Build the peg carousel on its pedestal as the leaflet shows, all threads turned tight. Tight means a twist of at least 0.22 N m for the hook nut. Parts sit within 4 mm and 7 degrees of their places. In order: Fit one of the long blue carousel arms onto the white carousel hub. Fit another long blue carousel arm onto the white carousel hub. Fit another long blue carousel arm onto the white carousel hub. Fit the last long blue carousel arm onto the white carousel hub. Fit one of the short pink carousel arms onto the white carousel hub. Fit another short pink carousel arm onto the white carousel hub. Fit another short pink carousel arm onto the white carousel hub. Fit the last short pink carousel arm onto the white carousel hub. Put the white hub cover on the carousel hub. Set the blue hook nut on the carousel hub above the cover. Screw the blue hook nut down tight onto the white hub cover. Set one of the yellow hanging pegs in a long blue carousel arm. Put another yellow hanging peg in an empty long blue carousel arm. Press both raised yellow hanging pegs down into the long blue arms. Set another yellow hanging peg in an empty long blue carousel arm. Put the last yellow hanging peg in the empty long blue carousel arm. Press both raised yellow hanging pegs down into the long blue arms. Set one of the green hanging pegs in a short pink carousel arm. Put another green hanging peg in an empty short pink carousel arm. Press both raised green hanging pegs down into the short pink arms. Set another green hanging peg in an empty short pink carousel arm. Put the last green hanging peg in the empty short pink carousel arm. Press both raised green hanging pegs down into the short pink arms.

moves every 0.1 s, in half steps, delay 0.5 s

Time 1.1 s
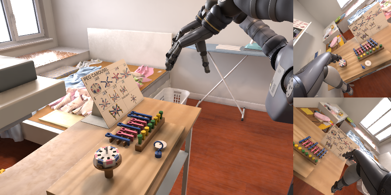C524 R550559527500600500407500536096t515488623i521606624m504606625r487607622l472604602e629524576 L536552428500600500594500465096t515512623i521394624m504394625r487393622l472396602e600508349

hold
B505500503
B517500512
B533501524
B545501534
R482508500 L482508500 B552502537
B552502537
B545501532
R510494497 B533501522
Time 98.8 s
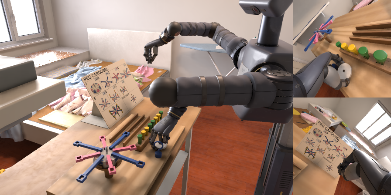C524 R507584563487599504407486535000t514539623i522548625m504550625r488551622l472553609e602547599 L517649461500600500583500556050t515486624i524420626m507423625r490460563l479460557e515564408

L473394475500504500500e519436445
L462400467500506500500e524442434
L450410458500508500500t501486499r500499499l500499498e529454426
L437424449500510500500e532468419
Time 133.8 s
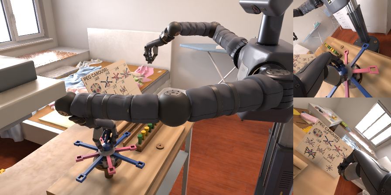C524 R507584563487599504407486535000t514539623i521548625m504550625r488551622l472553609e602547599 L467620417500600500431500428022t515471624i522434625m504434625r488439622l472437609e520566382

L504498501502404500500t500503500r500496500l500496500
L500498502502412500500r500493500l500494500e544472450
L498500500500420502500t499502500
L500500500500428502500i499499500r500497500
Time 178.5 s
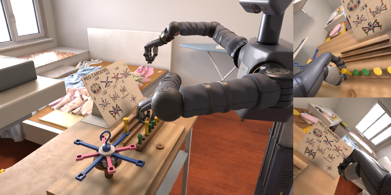C524 R506583561486599504407486534000t514539623i521548625m504550625r488551622l472553609e601546599 L502622473499600500600501499014t515469624i524441625m507439625r490460559l479460553e517566393

R472504374497474510500 L453420427
R472506374497472510500 L449432418t501490497r499499499
R474510376497472510500e428492459 L445442412498500500500m499506498
R475512378498474512500e428494453 L442454408t501489497
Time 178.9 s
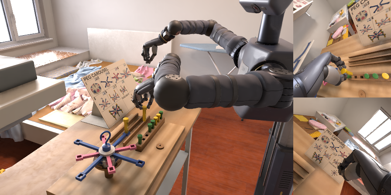C524 R502580541482598500404482521000t514539623i521548625m504550625r488551622l472553609e593543595 L497599465500600500600500499014t515469624i524441625m507439625r490458557l478459551e520554385

R473514378498474512500e425500447 L440464407498502500500i499506499r500499500
R473516378498474512500e426506441 L439474403498502500500t501488497
R473520378498476512500e428512437 L437484401t501487496i499507498m500507497
R473522378500476514500e429518432 L437494401496500500500
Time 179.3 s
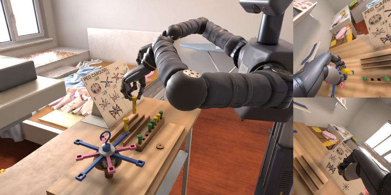C524 R497582517476597495403476503000t514539623i521548625m504550625r488551622l472553609e577539587 L487586449500600498600500498014t515469624i524441625m506439625r490458556l478458551e527549370

R475526378500474514500e435522430 L437504401496502500500
R475530380500474514500e440526427 L439514403
R473534384502476514500e444536422 L440526405
R474538388502478514500e450542422 L442540408498500500500
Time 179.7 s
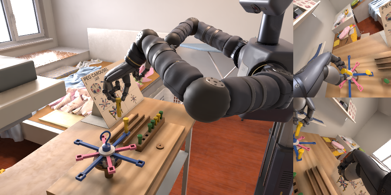C524 R491585489469594488407467485000t514539623i521548625m504550625r488551622l472553609e561540573 L474580427501600498600499497014t515469624i524441626m506439625r490457556l478458551e535550357

R479544410500482512500e461546432 L447560418496502500500
R486546439499488510500i500502500e474544451 L455574431
R492542471 L472574455
R497532492500498502500 L487566479
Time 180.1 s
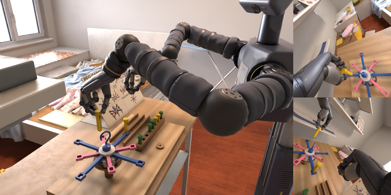C524 R485593459461590481416457466000t514539623i521548625m504550625r488551622l472553609e547546556 L459584403501600496600499496014t515469624i524441626m506439625r490457556l478458551e541553351

R500518504 L497548494
L500528500
R500500502 L502512502
Ri501502500
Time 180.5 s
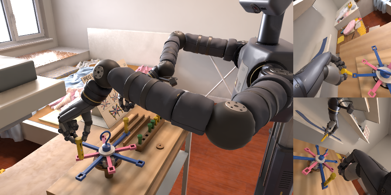C524 R482601447458588478422453460000t514539623i521548625m504550625r488551622l472553609e541554545 L451598390501600495600498495014t515469624i524441626m506439625r490457556l478458551e543559348

hold
hold
Ri500502500
hold
